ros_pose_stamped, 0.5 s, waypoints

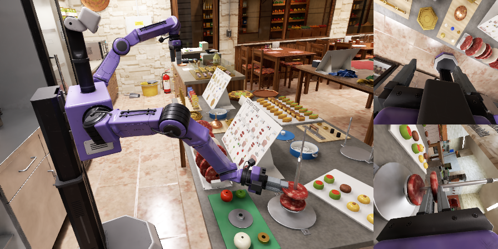R 643 -575 109, 71 -70 -10, 7 -7 100, 14. L 577 318 457, 0 0 -100, 0 -100 0, 94. Base. Camera 85 -1065 693, 33 85 -42, 92 -39 -6
right_pose: {position: {x: 0.6435, y: -0.5754, z: 0.1094}, orientation: {x: 0.683, y: 0.286, z: 0.259, w: 0.621}}
right_gripper: {position: 0.0136}
left_pose: {position: {x: 0.5767, y: 0.3182, z: 0.4572}, orientation: {x: 1.000, y: 0.000, z: 0.000, w: 0.000}}
left_gripper: {position: 0.0940}
base: {forward: 0.0000, left: 0.0000, turn_left: 0.000}

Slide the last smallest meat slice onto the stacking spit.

right_pose: {position: {x: 0.6438, y: -0.5765, z: 0.0837}, orientation: {x: 0.683, y: 0.286, z: 0.259, w: 0.621}}
right_gripper: {position: 0.0286}
left_pose: {position: {x: 0.5769, y: 0.3177, z: 0.4572}, orientation: {x: 1.000, y: 0.000, z: 0.000, w: 0.000}}
